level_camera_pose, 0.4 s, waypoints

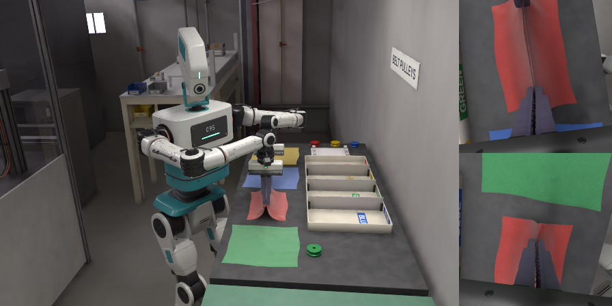R 107 777 1482, -1 100 -5, -99 0 15, 3. L 132 774 1652, -4 96 -27, -99 0 15, 3. Base. Camera 844, -2 36 93, 100 5 0
R527694620499600495401500515003 L533694663496596473401500515003 B500500500

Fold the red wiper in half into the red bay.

R527681620498600492401500515006 L534681663495595470401500515000
